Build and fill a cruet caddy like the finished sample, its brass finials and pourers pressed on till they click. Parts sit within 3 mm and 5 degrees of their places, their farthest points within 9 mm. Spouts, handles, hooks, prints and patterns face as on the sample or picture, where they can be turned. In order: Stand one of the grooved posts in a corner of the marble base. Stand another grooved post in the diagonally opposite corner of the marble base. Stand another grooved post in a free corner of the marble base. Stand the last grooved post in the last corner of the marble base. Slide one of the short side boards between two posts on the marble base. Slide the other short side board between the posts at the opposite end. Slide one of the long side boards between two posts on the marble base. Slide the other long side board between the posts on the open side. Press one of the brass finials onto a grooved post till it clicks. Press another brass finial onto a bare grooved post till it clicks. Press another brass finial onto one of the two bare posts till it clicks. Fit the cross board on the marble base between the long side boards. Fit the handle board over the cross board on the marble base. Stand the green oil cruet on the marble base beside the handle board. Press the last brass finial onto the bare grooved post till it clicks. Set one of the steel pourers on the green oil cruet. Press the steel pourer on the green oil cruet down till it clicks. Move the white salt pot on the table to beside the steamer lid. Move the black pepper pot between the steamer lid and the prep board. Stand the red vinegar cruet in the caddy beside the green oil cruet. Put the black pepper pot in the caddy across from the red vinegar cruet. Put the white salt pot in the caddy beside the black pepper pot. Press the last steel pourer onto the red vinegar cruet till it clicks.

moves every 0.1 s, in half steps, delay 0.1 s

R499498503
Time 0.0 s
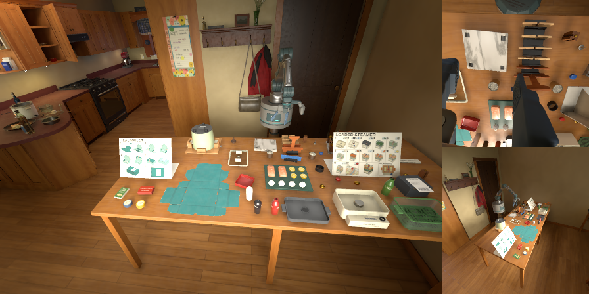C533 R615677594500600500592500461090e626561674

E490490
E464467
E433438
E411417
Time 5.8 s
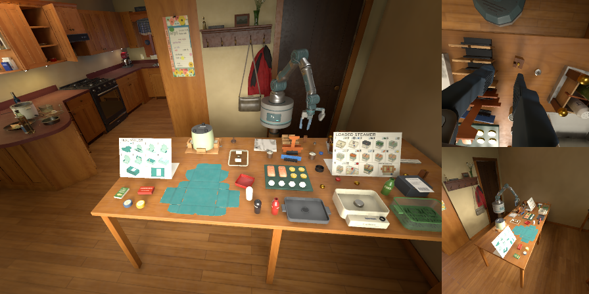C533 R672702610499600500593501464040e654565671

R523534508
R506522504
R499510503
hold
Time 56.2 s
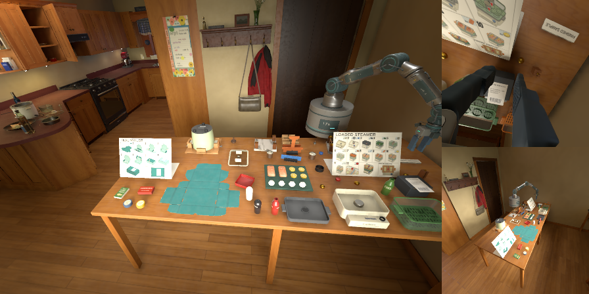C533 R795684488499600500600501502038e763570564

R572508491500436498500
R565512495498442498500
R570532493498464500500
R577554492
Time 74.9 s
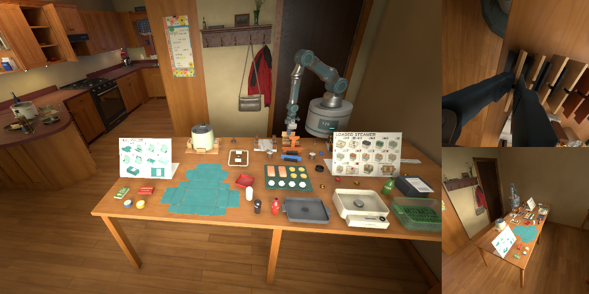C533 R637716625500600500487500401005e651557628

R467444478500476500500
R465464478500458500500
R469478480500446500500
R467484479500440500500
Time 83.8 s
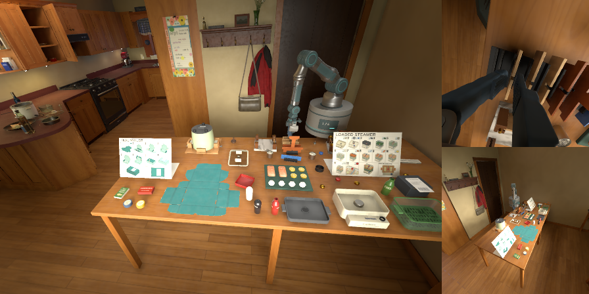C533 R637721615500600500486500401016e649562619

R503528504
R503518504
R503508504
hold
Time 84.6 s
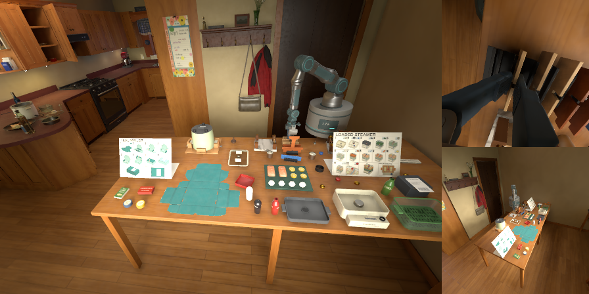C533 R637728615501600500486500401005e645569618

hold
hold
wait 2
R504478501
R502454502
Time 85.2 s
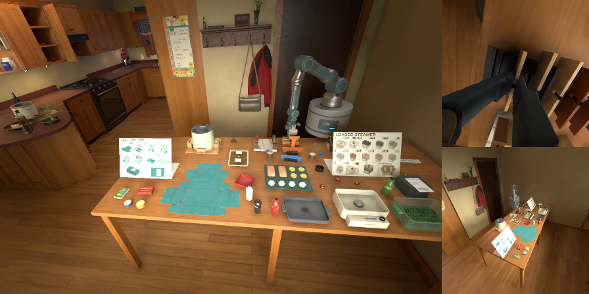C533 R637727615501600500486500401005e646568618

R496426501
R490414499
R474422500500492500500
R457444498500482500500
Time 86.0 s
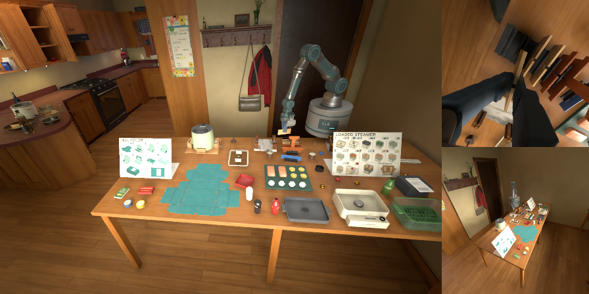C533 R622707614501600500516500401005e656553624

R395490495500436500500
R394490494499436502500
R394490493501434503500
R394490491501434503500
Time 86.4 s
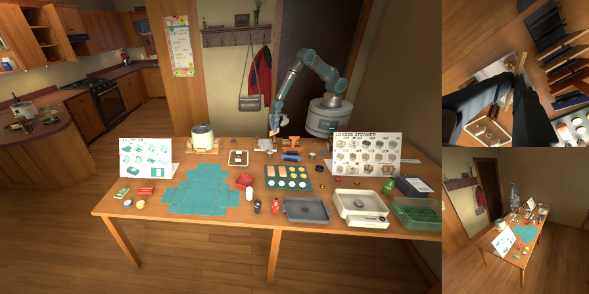C533 R597705612501600500564499423005e648561625

R394490492500436503500
R395490494500436503500
R411492494500436503500
R428496495501440502500
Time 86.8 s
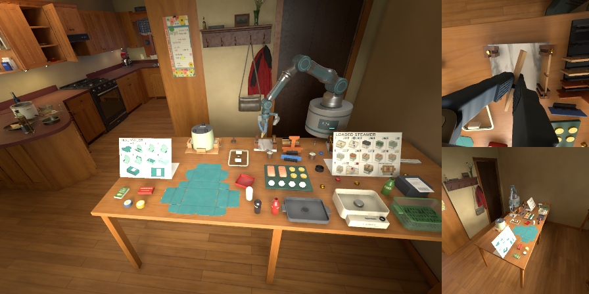C533 R575704610501600500592499461005e641572626

R442506496501458502500
R451516498501480502500
R473522498
R492522500
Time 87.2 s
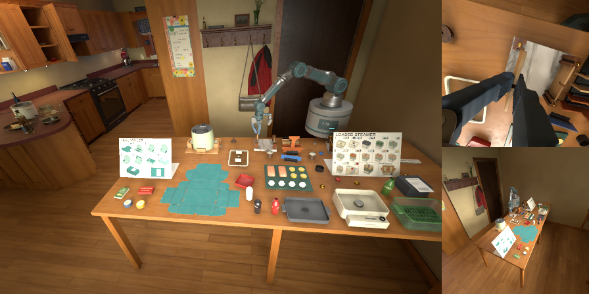C533 R565707610500600501598500480005e638580625

R502512502
hold
hold
hold
R502496500500498500500
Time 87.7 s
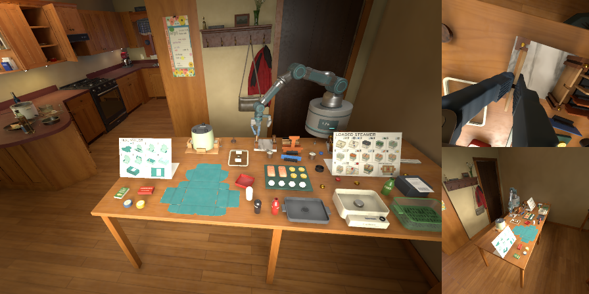C533 R565709610500600501598500480005e636583625

hold
hold
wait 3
R503500504500500498500
R503504504499500496500
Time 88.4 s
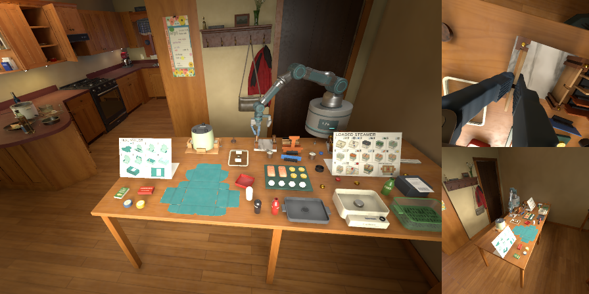C533 R565709610500600501598500480005e636583625

R503508504
R504508501
R504508501
R502506502
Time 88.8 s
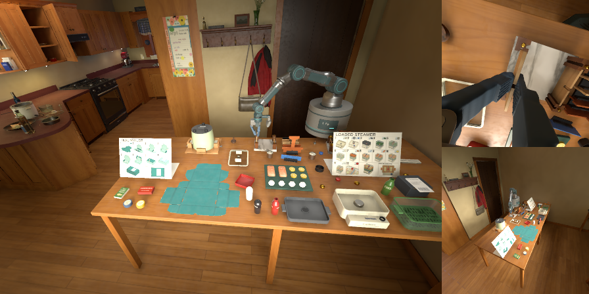C533 R565711610502600500598498480005e636585625

R502506502
R502506502
hold
hold
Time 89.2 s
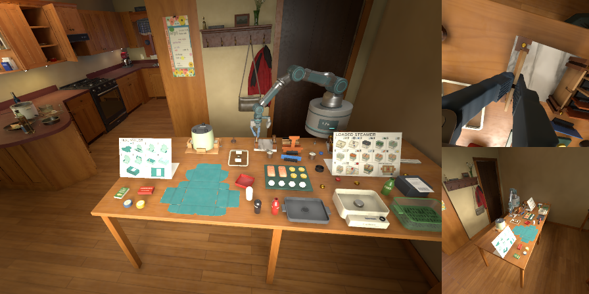C533 R565713610502600500598498480005e635587625

hold
R502510500
R502524500
R504536501
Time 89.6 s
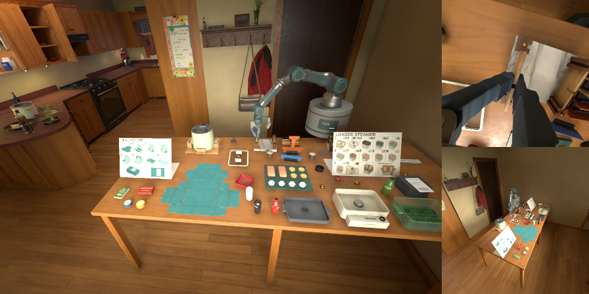C533 R565716610502600501598498480005e634589625

R502536502
R502532502498500500500
R502526502
R504518501
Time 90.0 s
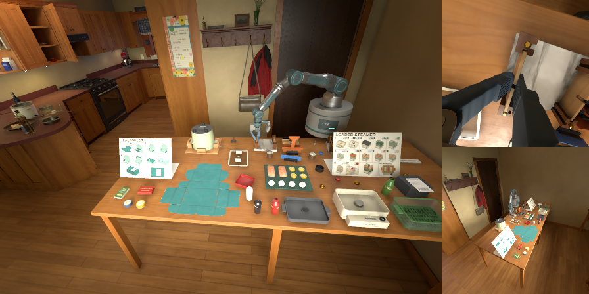C533 R565723610502600500598498481005e633593625

R504512501
R502504500
hold
hold
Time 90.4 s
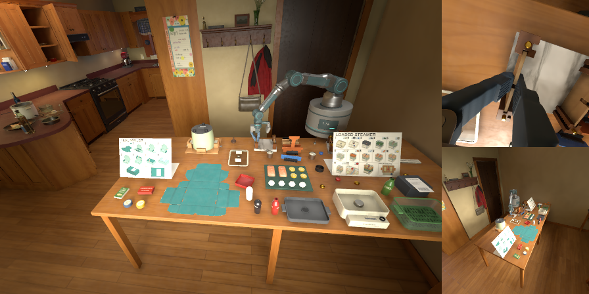C533 R565725610502600500598498480005e632595625

R502498502
hold
hold
hold
R502496502
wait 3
R504496501500500500510
hold
R502496500
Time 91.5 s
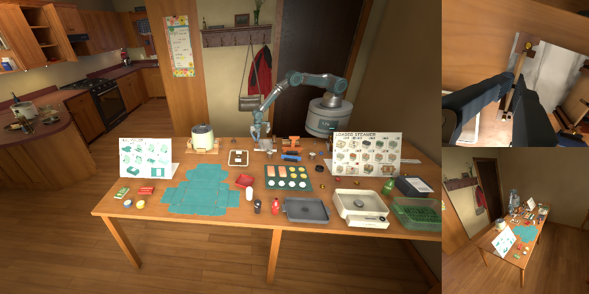C533 R565725610502600500598498480005e632595625

hold
hold
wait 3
R506482501
R510466500
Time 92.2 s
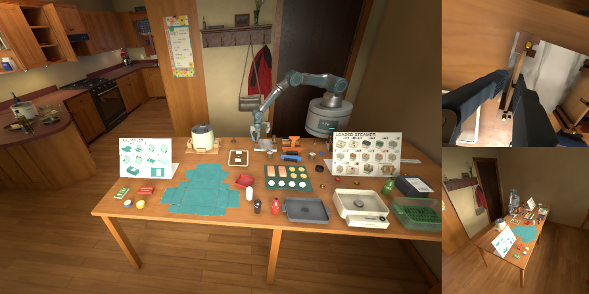C533 R565725610502600500598498480016e633594625

R522452500
R536452499500498500500
R557464499500490500500
R571480498500478500500
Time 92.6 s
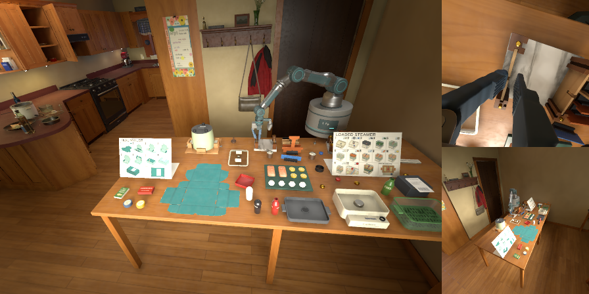C533 R569717610502600500598498481016e635586625

R569490498500462500500
R558492497500446500500
R558494498500440500500
R566494498498438500500
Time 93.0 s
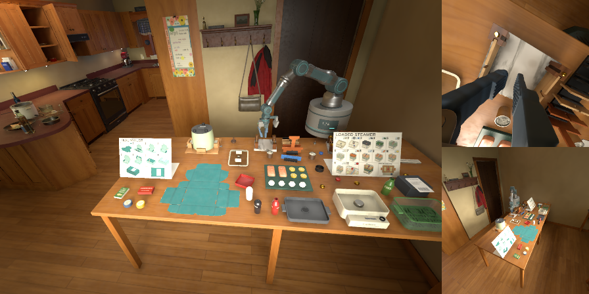C533 R583714609501600500599499513016e641574623

R578494498498438500500
R586494499500438500500
R593494496500438500500
R594494496500438500500
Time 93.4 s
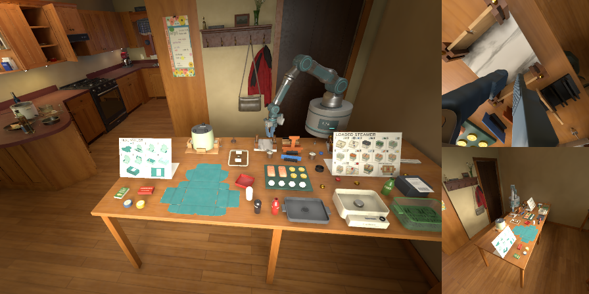C533 R597714609500600500587500550016e645568622

R591494498500440500500
R585496497500440500500
R575496498500438500500
R569498498500438500500
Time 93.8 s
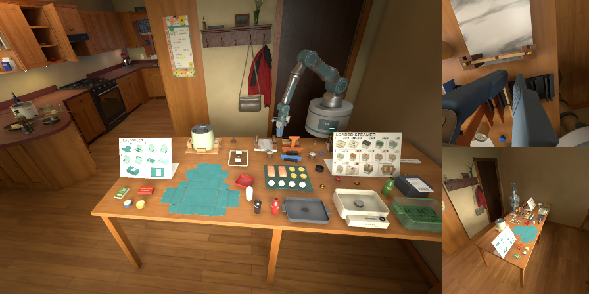C533 R618713608500600500552500586016e652559619

R564498498500444500500
R564500499499452498500
R562508497499470498500
R557518499
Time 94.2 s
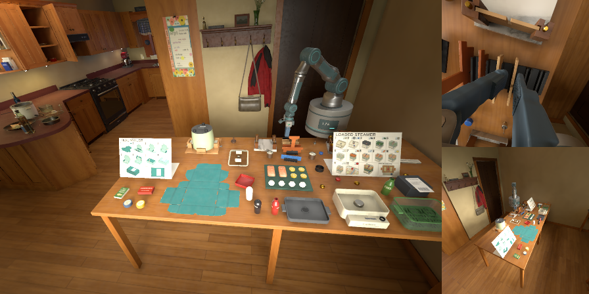C533 R631714607500600499516501599016e654557616

R536522501
R514520500
R502512500
hold
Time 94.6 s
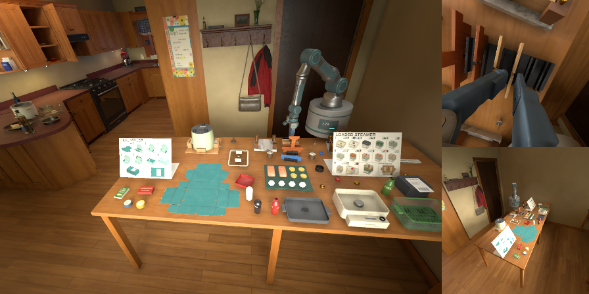C533 R637718607500600500514500599016e653560614

hold
hold
R500512500
R496528501500500502500
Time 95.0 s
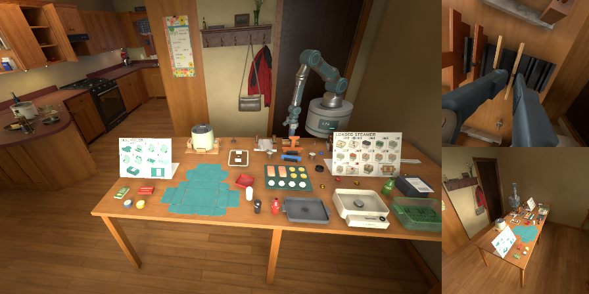C533 R636719607500600499514500599016e652561614

R496538501
R500536500502500500496
R502528498
R501518496500500502500
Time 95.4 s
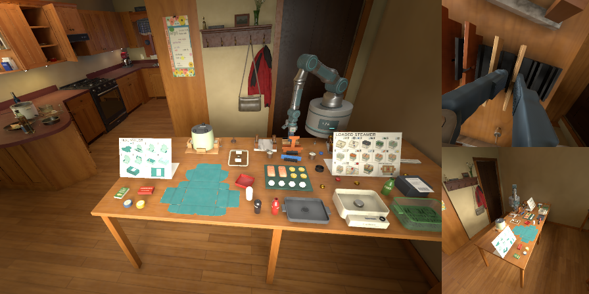C533 R635727607500600500514500599016e649567612

R504508497
hold
hold
R502498500500500500488
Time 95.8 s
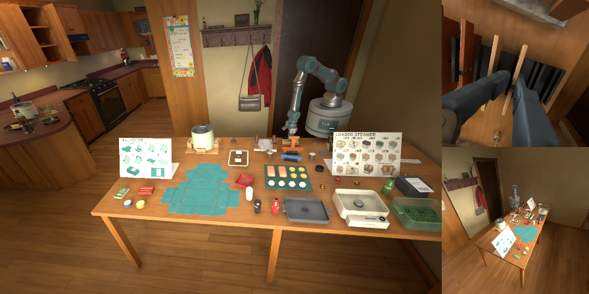C533 R636728606500600500514500599012e648569611

hold
hold
hold
hold
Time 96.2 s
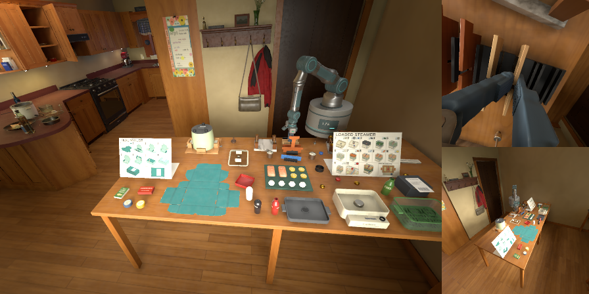C533 R636728606500600500514500599005e648569611

hold
R502476500
R502452500
R498426498
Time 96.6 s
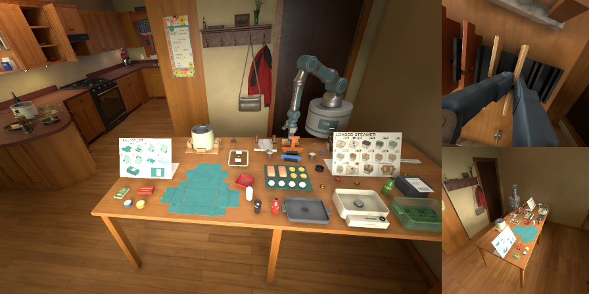C533 R635724606500600500514500599005e650565612

R488412498
R462416491
R433436483500502500500
R404460475
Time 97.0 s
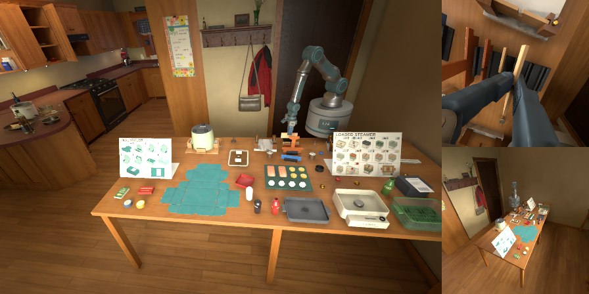C533 R630709605500600500514500599005e657555615

R384478471500504500500
R376486468500504500500
R376486469
R377484470500502502500
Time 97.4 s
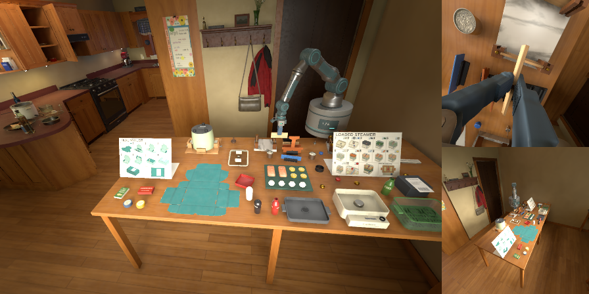C533 R605705598501600500516500599005e653558616

R384488471500504502500
R404500474
R429514480498502502500
R464520491
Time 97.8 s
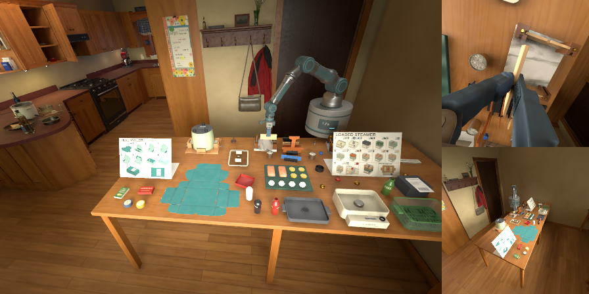C533 R581705592501600501518499598005e644573615

R489522498
R502512502
R504504501
hold
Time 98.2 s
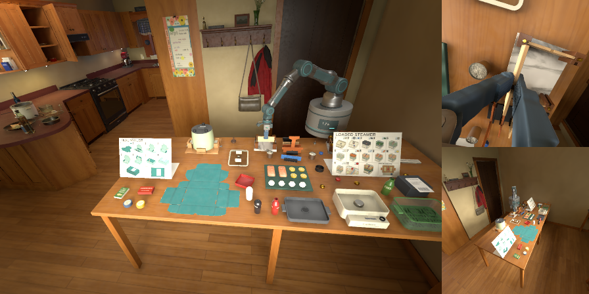C533 R579709591500600500519500598005e643576614

hold
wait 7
R502500502502500500500
R502504502504502501500
R502508500
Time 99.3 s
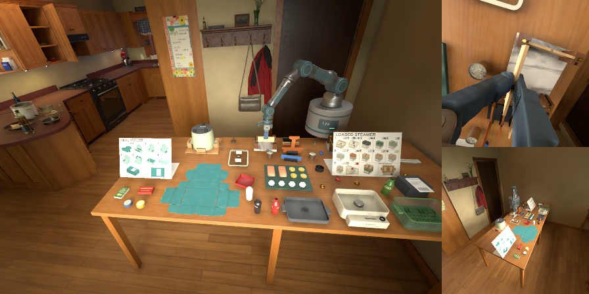C533 R579710591500600501519499598005e642577614

R502508500
R502508500
R502508502
R502508502
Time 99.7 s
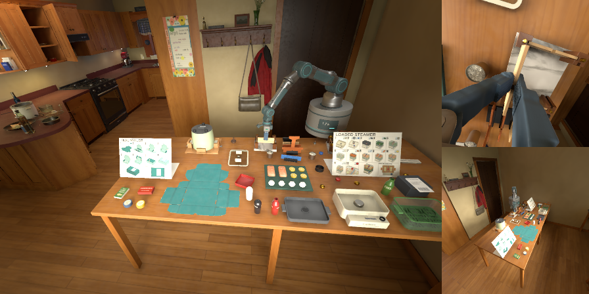C533 R579712591500600502520498598005e642578613

R502508502
hold
hold
hold
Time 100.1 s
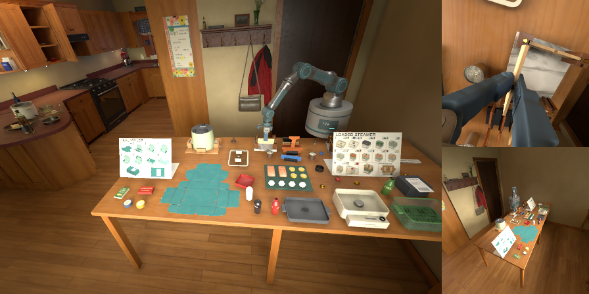C533 R579713591500600502520498598005e641580613

hold
R502510502
R502524502
R502534502
R502536500
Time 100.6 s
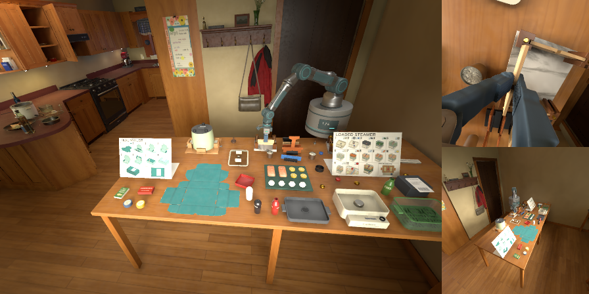C533 R579718591500600502520498598005e640583613

R502532502
R504526501
R502518502
R502512500
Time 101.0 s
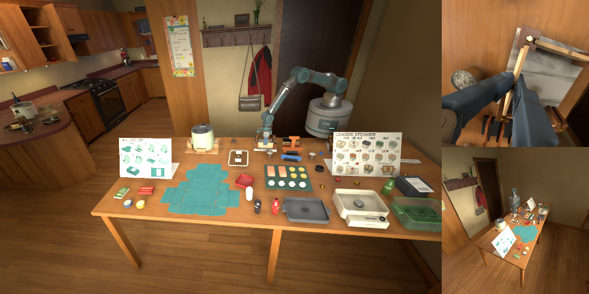C533 R579724591500600502520498598005e639587612

hold
R502500502
hold
hold
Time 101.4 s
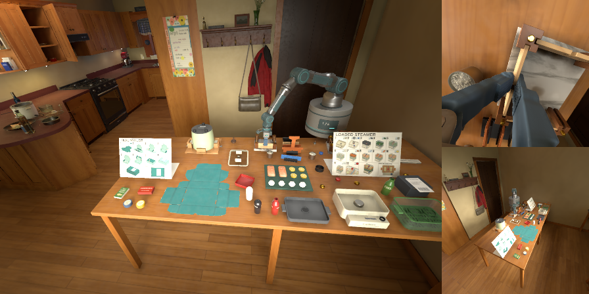C533 R579725591500600502519498598005e638588612

R502496502
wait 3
R502498500500500500510
hold
hold
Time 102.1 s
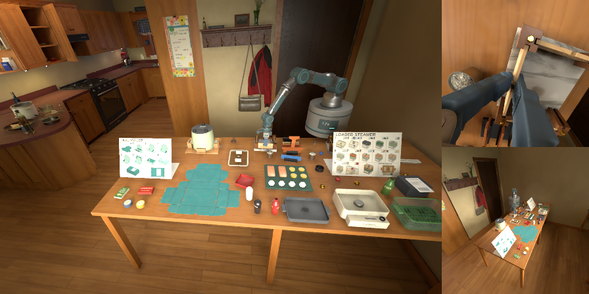C533 R579725591500600502520498598014e638588612

hold
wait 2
R505478503
R507460507
R516440507
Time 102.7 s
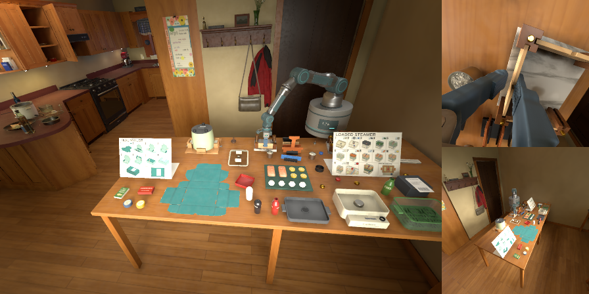C533 R579723591500600502519498598016e639585612

R532434506
R564442505500498498500
R598458509
R618474511498496500500
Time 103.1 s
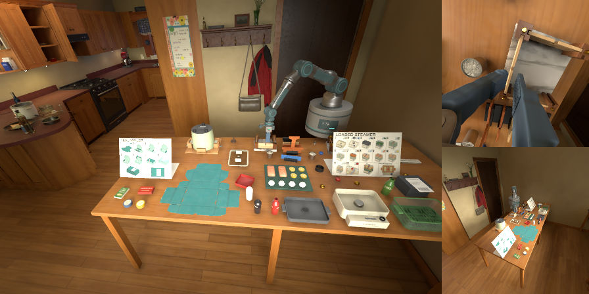C533 R586712592500600502519498598016e644574613

R627482512498496500500
R630490513498496498500
R630494512500496498500
R622502512500496498500
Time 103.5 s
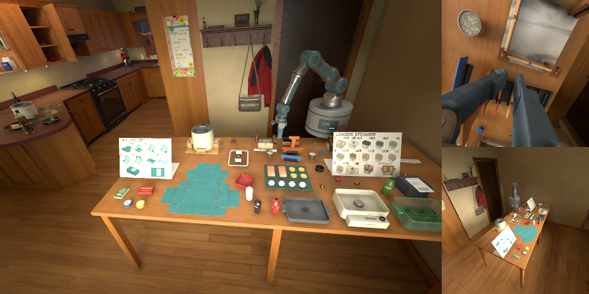C533 R611708595499600500516500599016e654560613

R609510509500496498500
R576530507
R541544504
R517544504
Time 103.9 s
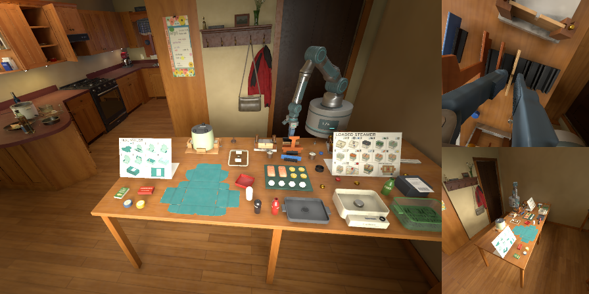C533 R633711597499600500514500599016e659556610

R506530501
R504514501
hold
hold
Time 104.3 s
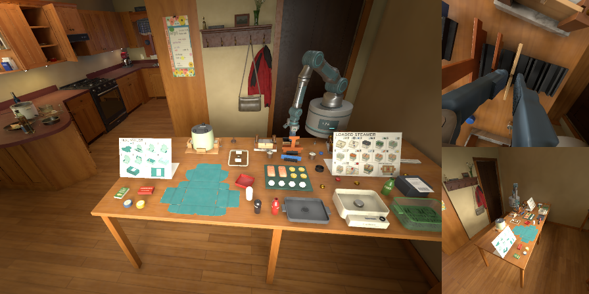C533 R635719597500600500514500599016e655561607

hold
R500512498
R499526494
R501536496
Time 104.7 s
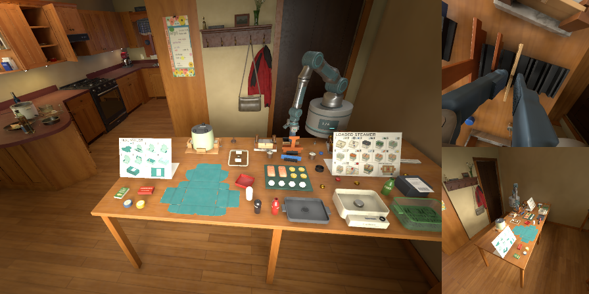C533 R635721597500600500514500599016e654562607

R502536498498500502496
R502528498
R502518498
R502506498
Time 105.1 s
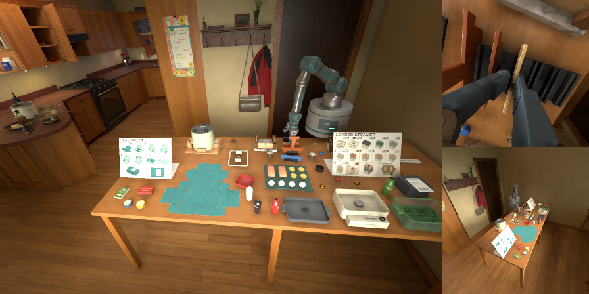C533 R634728596500600500514500599012e651569605

hold
R502498500
R502498500500500500488
hold
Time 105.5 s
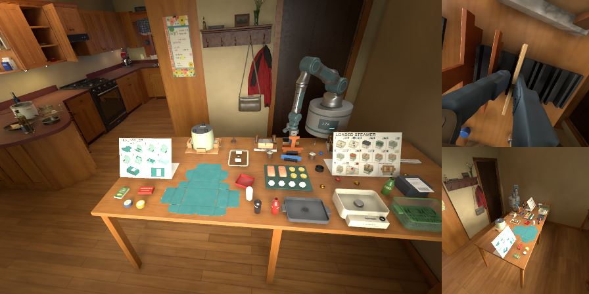C533 R634728595500600500514500599005e650570604

hold
hold
hold
hold
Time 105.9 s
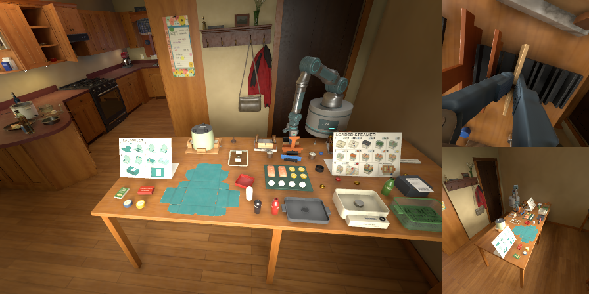C533 R634728595500600500514500599005e650570604

hold
hold
R502478502
R500458502
